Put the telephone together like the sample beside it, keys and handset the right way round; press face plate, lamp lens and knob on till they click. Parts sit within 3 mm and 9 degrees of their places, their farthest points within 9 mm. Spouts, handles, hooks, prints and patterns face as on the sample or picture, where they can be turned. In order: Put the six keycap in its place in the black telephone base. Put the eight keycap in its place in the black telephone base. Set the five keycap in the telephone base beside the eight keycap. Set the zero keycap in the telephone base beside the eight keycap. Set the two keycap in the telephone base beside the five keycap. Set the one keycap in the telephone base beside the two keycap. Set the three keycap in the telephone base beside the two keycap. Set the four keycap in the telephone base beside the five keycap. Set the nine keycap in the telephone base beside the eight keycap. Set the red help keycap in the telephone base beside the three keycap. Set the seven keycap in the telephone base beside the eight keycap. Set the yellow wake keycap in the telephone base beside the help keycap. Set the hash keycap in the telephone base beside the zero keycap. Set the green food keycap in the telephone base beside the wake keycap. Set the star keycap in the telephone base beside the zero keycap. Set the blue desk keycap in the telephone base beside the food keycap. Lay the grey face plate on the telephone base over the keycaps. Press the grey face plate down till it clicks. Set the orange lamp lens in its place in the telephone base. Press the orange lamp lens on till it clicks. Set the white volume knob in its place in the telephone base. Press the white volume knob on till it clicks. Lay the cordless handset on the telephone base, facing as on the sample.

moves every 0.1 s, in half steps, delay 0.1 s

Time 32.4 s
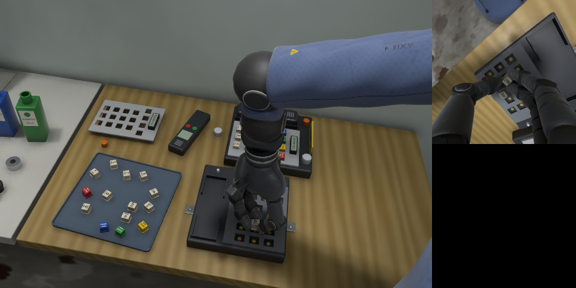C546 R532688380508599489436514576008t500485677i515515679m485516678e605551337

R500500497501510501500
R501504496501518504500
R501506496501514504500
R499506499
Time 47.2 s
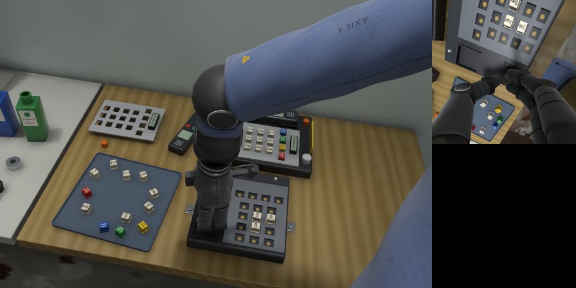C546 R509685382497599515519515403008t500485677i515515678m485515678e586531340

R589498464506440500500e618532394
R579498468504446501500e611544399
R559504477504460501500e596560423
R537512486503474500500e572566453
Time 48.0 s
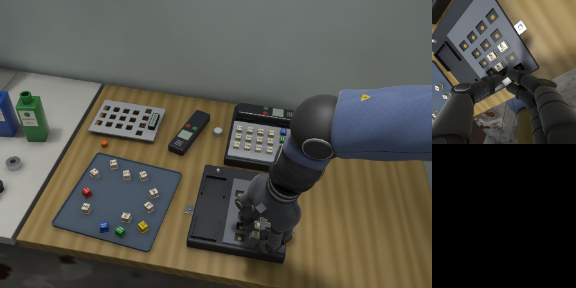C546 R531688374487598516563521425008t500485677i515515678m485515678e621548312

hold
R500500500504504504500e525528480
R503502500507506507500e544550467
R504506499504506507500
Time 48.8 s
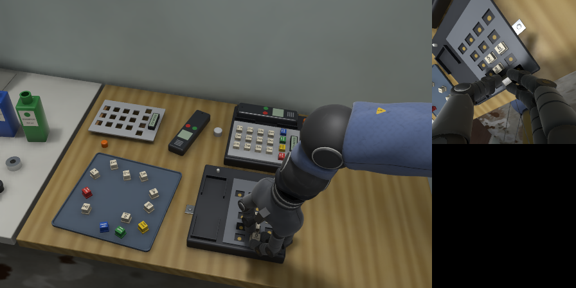C546 R532690374484597519559525423008t500485677i515515678m485515678e628558309

Rt500499500i500501500m500501500
Rt500498500i500502500m500502500e511520494
Rt500496500i500504500m500504500
Ri500504500
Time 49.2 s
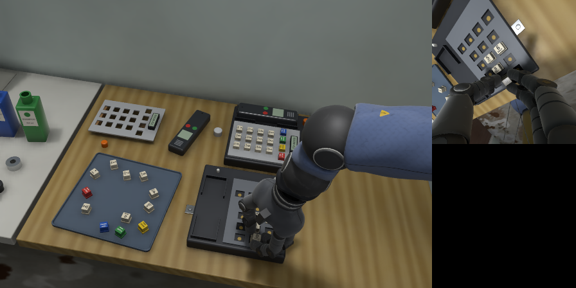C546 R532690373484597520559525423012t500482677i515516678m485517679e631562308

Rt500497500
hold
R499498499
Re510514493
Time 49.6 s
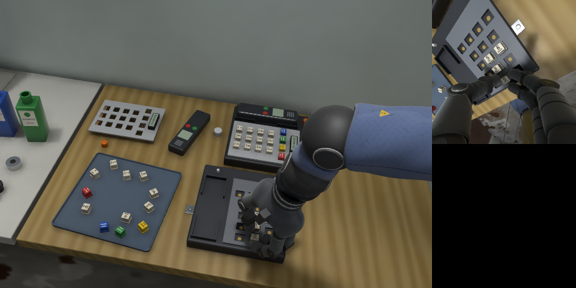C546 R532690373484597520559525423017t500480677i515519678m485519679e631562308

R499498496e514524491
R499494496e515526490
R499488499e514522489
R499480499
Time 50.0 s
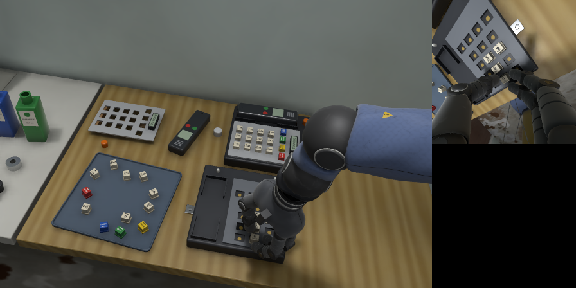C546 R532689373484597520559525423017t500479677i515519678m485519679e632565307

R496476499
R490480501501502499500
R482488502500506497500
R458490509497518497500
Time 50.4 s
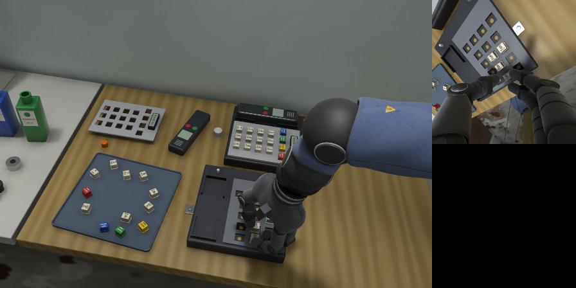C546 R531686373485597520558525423017t500479677i515519678m485519679e632564306

R432490515496530499500e438462583
R415492518494536497500
R410494518493538496500
R408498519493540496500
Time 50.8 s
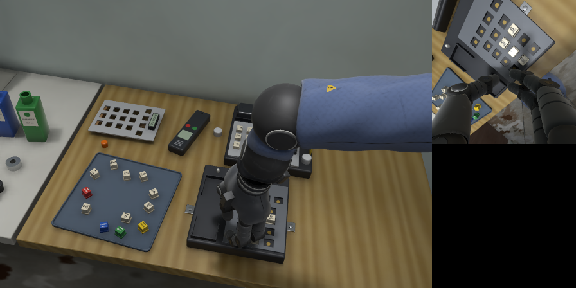C546 R517684377491598519540521411017t500479677i515519678m485519679e619556324

R405498519494542497500e391470603
R403498522493542499500e389476593
R397496522493544499500e386484587
R393498523493548499500e388494583
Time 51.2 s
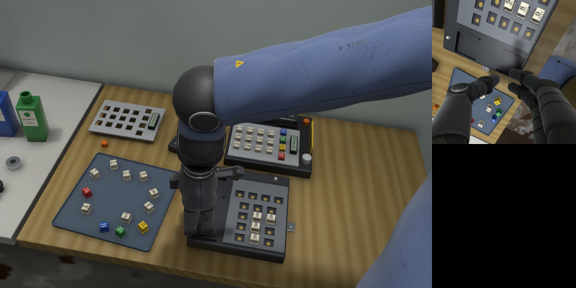C546 R496684381499599515510515402017t500479677i515519678m485519679e594549347

R388498525493550501500e387500574
R388498525492550503500e394508564
R388498525492550503500e399514557
R388498525493550504500e404522552
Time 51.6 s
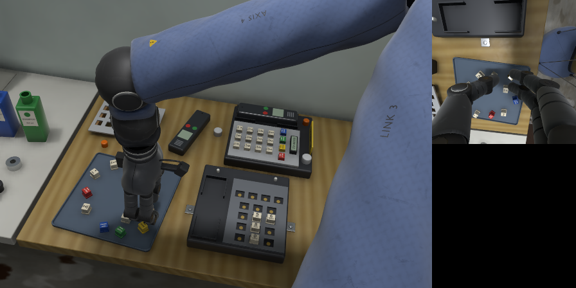C546 R472684387503600508473509404017t500479677i515519678m485519679e567548364

R388500525493550504500e408528547
R388504525493548504500
R401516521496542504500
R420526516497534506500
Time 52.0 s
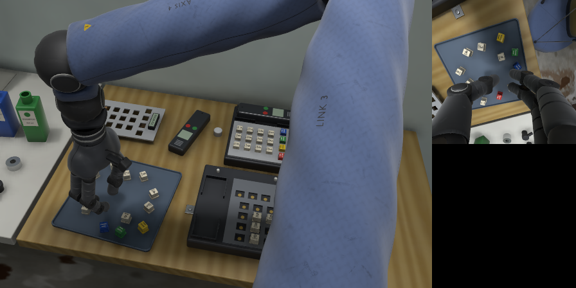C546 R448685392502600502440502420017t500479677i515519678m485519679e546553374

R449524512499522504500
R475516506500512503500
R492506500
R497502497
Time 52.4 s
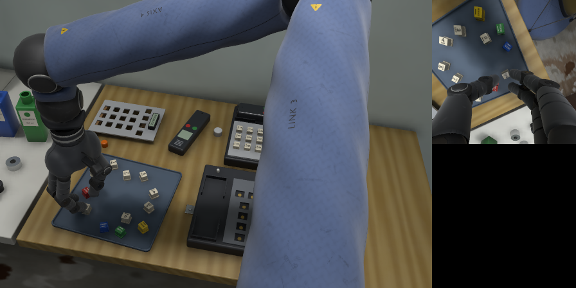C546 R439690394500600500429500430017t500479677i515519678m485519679e537560380

R499500499500500500500
hold
hold
R500508500
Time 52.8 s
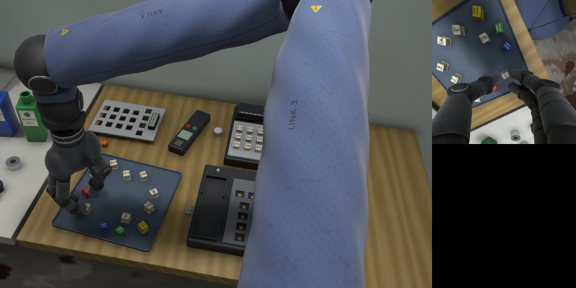C546 R439690394500600500429500430017t500479677i515519678m485519679e537561380

R501518501500502500500e499510504
R500526500
R499528499
R497522497
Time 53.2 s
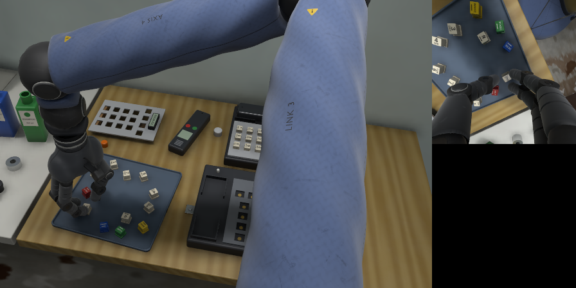C546 R439695395500600500428500430017t500479677i515519678m485519679e537563381

R499512499t500505500i500495500m500494500
R499504499t500506500i500494500
Rt500506499m500493499
Ri500494499m500493499
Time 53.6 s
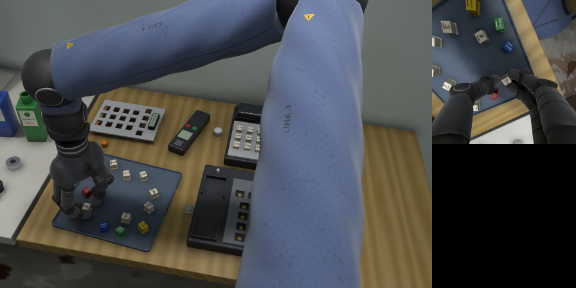C546 R439698395500600500428500430010t500483677i515516679m485515679e536565382

Rt500503499i500497499m500497499
Rt500504498i500497498
hold
R499490499
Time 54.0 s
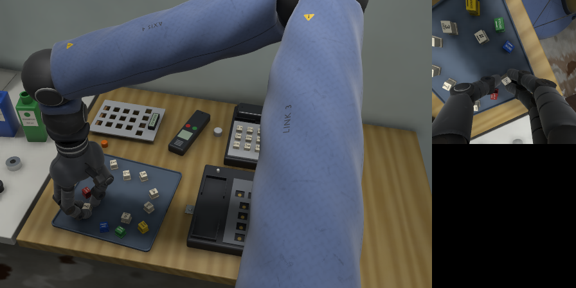C546 R439698395500600500428500430008t500484677i515515678m485514679e536565382

R499480499501502499500t500504499i500497499m500497499
R510458499501508499500
R530442498501516499500
R561446498503530497500e558466473
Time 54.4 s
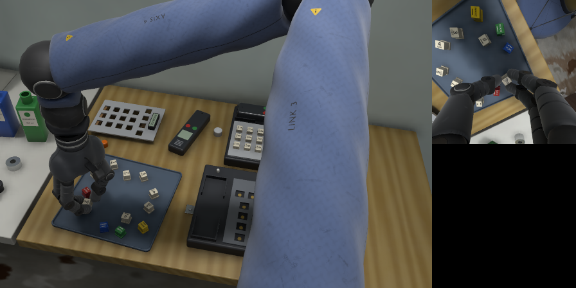C546 R441691395500600500425501433008t500484677i515515678m485514679e538562380

R589462498503544494500e575476470
R606480498503552494500e583490470
R615492498501558493500e589500470
R615498498500558492500e576488465
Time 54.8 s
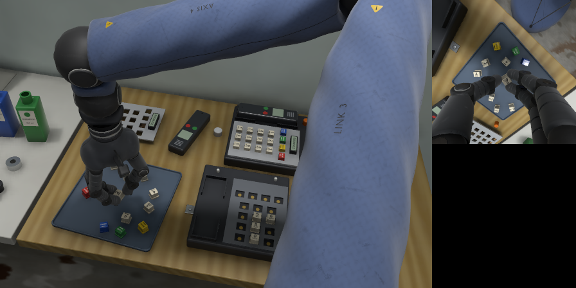C546 R462685394504600502408504462008t500484677i515515678m485514679e553557374

R616500499500558492500e562466457
R615496498501558490500e565472457
R615496498500560492500e573496460
R616498499497560492500e576508460
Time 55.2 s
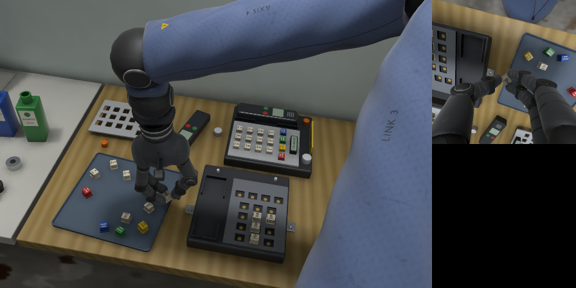C546 R487685394510600499401510506008t500484677i515515678m485514679e569552365

R619498499497558492500e565490454
R616498499497558492500e553476451
R613496499497558492500e559488451
R610496499496556493500e562506454
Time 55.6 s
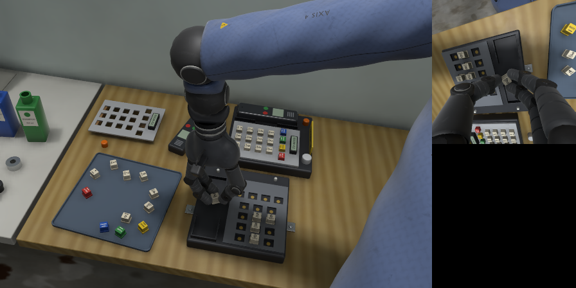C546 R517685394513599491416515553008t500484677i515515678m485514679e588549352

R602500499496550493500
R572504501497536494500
R544510498499524496500
R516510498
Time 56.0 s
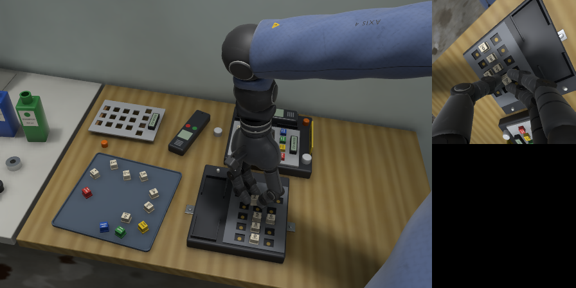C546 R533686394512598485434519573008t500484677i515515678m485514679e597552345

R503510500500502497500
hold
hold
hold
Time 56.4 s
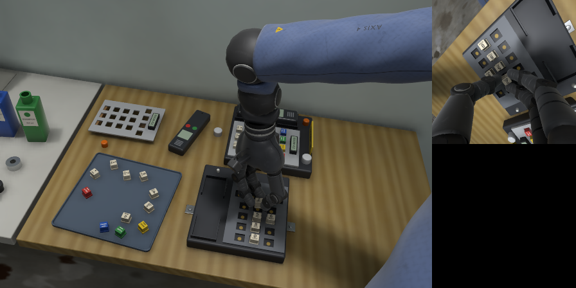C546 R535688394513598485437520575008t500484677i515515678m485514679e599554346

R496502496503498500500
R497506494
R496506496503498500500
R496504499
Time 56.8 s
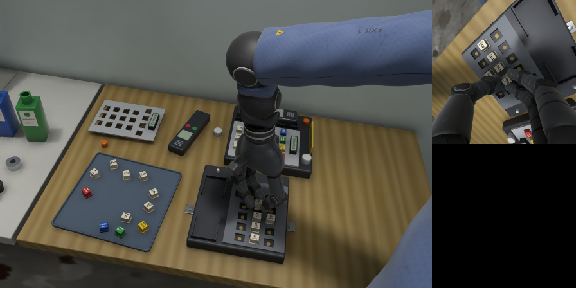C546 R535689394513598486436519574008t500484677i515515678m485514679e599554345

R496502499
R496500501t500503499i500498499
R496500501t500501500i500499500m500499500
Rt500499500i500501500m500501500
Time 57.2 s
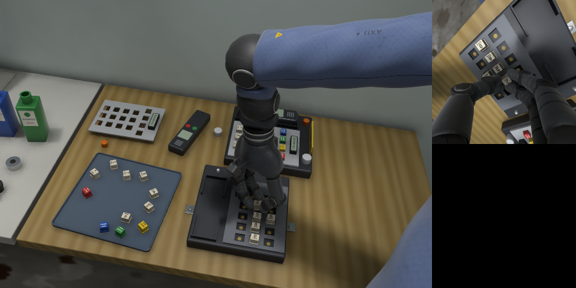C546 R534690394513598487436518574008t500484677i515515678m485514679e599555346

Rt500498500i500502500m500502500
Rt500496500i500504500m500504500
Rt500496500i500504500m500505500
R497498500i500504500m500504500
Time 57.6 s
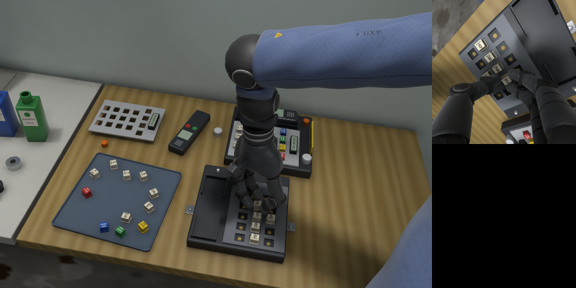C546 R534690394513598487436518574013t500481677i515518678m485516679e599555346

hold
Rm500502500
Ri500502500m500502500
R497496500
R497494500
R496490499i500500501m500502500
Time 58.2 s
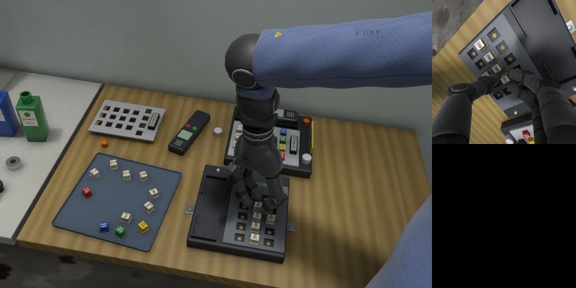C546 R534690394513598487436518574019t500479677i515521678m485520678e599555346

R496480499i500498500m500501500
R496474499m500499500e499486493
R490478501e496490499
R480486506500498500500e489496509
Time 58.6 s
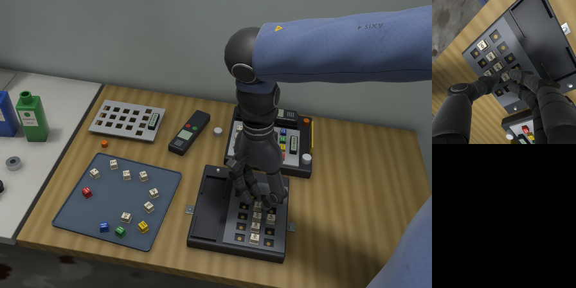C546 R534686394513598487436518574018t500479677i515520678m485520678e599553345

R452490517501496501500e473498524
R424490529503494503500e456500539
R401494535504494504500e441504549
R389498539506494506500e434508553
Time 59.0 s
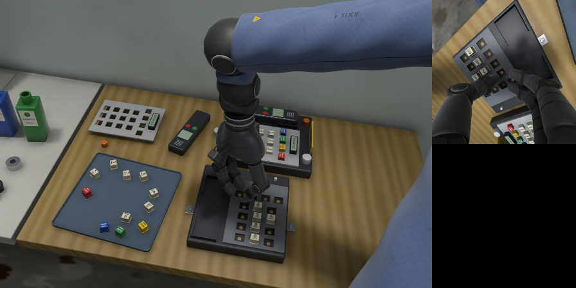C546 R522684399511599488433516572018t500479677i515519678m485519678e592551350

R383498542506492506500e430510554
R384496543506492506500e427510551
R383498542506492506500e425512550
R383498542507492507500e427514546
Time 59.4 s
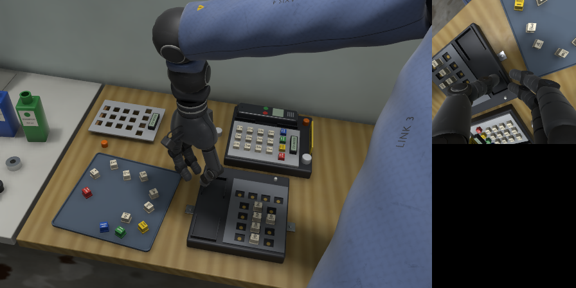C546 R497684409509599492428511569018t500479677i515519678m485519678e575552362

R384498543507492507500e424514543
R384498543504492507500e421516540
R383498542504492507500e420518539
R386502542507492507500e420520536
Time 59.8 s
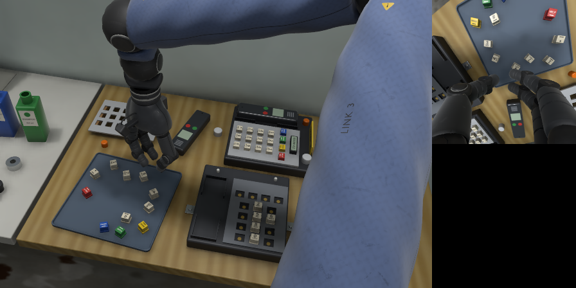C546 R472685418504600496424506565018t500479677i515519678m485519678e557554371

R396512538507492507500e425526533
R413524532506494506500e438532529
R444524520504496504500
R472518512
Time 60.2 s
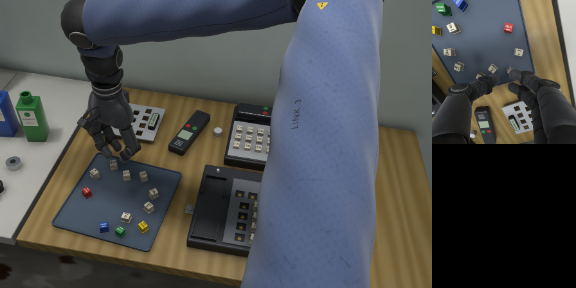C546 R451688426501600499421501561018t500479677i515519678m485519678e540559379

R489508503
hold
hold
hold
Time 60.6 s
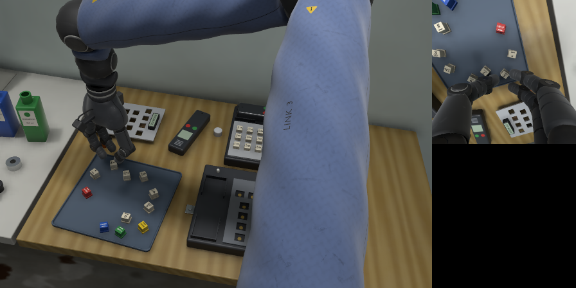C546 R448690427500600500420500560018t500479677i515519678m485519678e537561380

R503510497
R504520496
R503528497
R499528499500502500500
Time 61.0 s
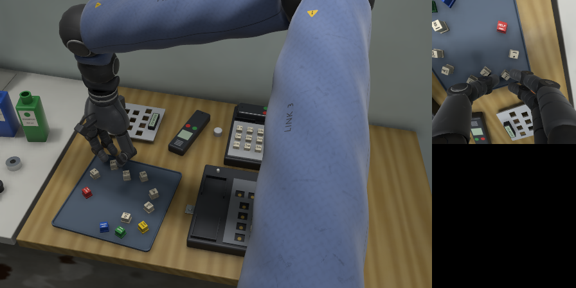C546 R449693427500600500420500560018t500479677i515519678m485519678e538563381

R499520499
R499512499t500506500i500496500m500495500
Ri500495500m500494500
Rt500506500i500495500
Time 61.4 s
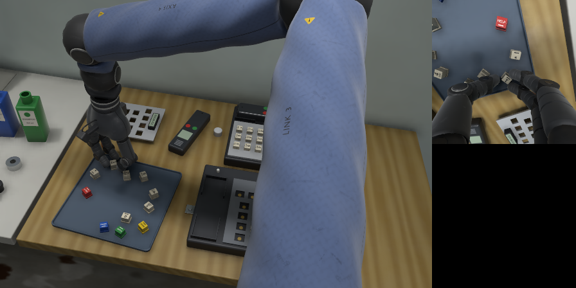C546 R449698427500600500421500561014t500481677i515518678m485517679e538566382

Rt500507500i500495500m500494500
Rt500503499i500499500m500498499
Rt500505498i500497499m500496498
hold
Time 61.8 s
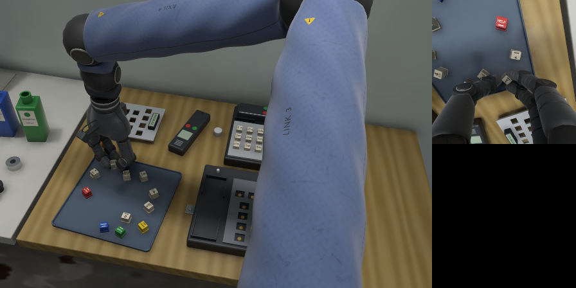C546 R449698427500600500421500561008t500485678i515516679m485515679e538566382

R499490499t500504498
R500478497500498500500e499486496
R511458491500494500500e507468487
R528442486500486497500
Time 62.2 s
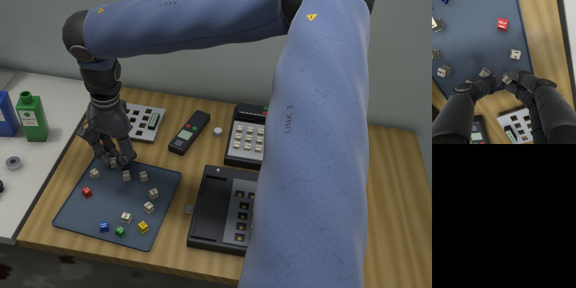C546 R450695427500600500420500560008t500485677i515515679m485515678e538565381

R558446475499474496500
R582464465496464493500
R600482458494456492500e558458464
R606492455494452492500e556460463
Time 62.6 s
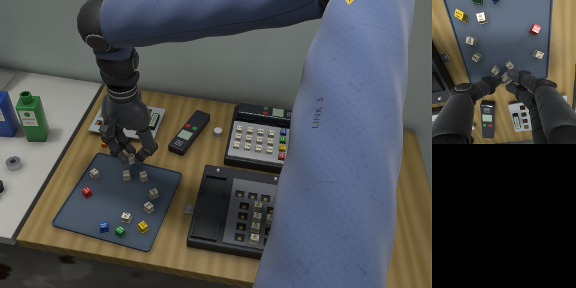C546 R464685421504600499409504542008t500485677i515515679m485515678e547555375

R609496452497452492500e559464460
R609498452499452490500e560468459
R609498452499450490500e560470456
R609498452499450490500e562472454
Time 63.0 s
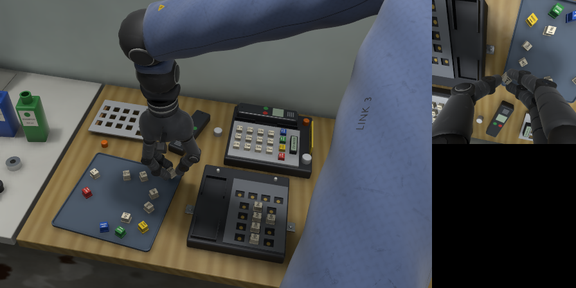C546 R489685411510600500401510506008t500485677i515515679m485515678e561545365

R609496455500452489500e563472450
R607498454501452490500e565476446
R603498453501454490500e569482444
R594496458503458491500e569490444
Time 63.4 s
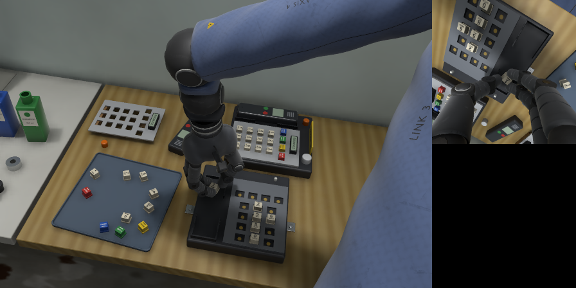C546 R516685400516598507408517466008t500485677i515515679m485515678e580538350

R568504468501470493500e565516463
R541510481501482496500e556540483
R518512493500490497500e535538498
R503510497
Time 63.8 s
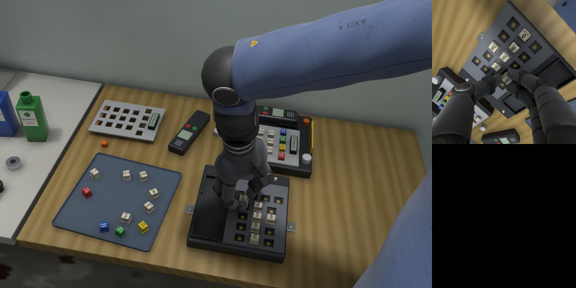C546 R527687396517598511415520451008t500485677i515515679m485515678e590541344

hold
hold
hold
R499498499
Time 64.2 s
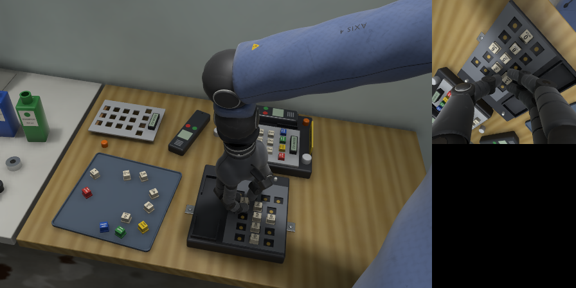C546 R527688395517598511415520451008t500485677i515515679m485515678e591543345

hold
R499502501499498501500
R500506503499494501500
R501506501
R499506499
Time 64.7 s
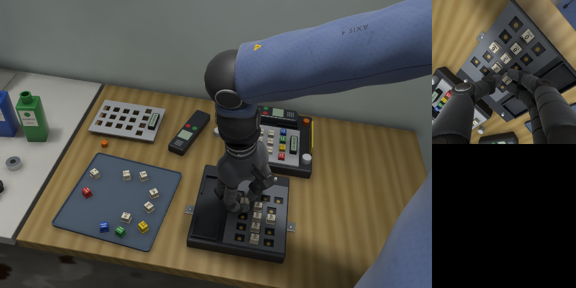C546 R527689396516598510416519449008t500485677i515515679m485515678e592544345

R494502497
R493500496t500503499m500498500
R494500497t500501500i500499500m500499500
Rt500499500i500501500m500501500
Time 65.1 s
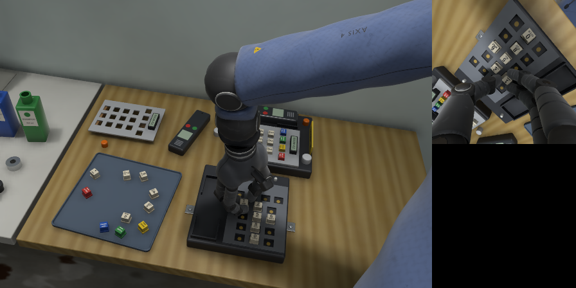C546 R527690396516598511417519448008t500485677i515515679m485515678e592545346

Rt500498500i500503500m500502500
Rt500497500i500504500m500504500
Rt500496500i500505500m500505500
Ri500505500m500505500
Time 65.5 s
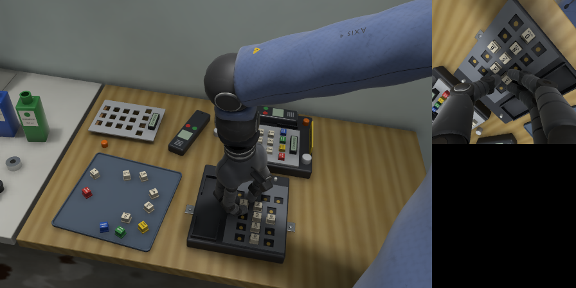C546 R527690396516598511417519448011t500483677i515516678m485516678e592545346

Ri500505500m500505500
Ri500505501m500505501
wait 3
R497498497i500503501
R496496496i500504501
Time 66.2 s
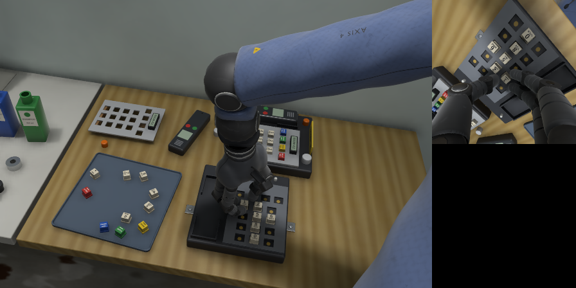C546 R527690396516598511417519448019t500479678i515521678m485520678e592545346

R496492496
R496482499m500502500
R496474499t500499499i500498500m500498499
R490476499499504501500t500500499i500496499m500497499
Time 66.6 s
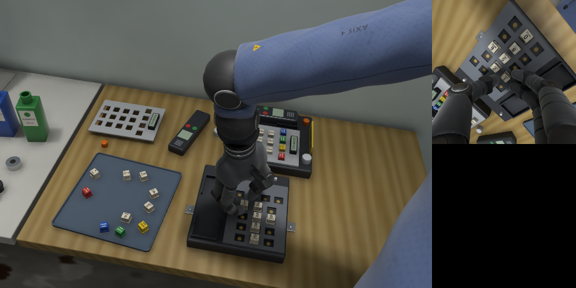C546 R526688395516598510417519448021t500479678i515524679m485523679e592544345

R477484500500508503500i500495499
R446490503497520506500m500498500e472500523
R414492502496532507500e451502541
R390492504496540510500e441512551
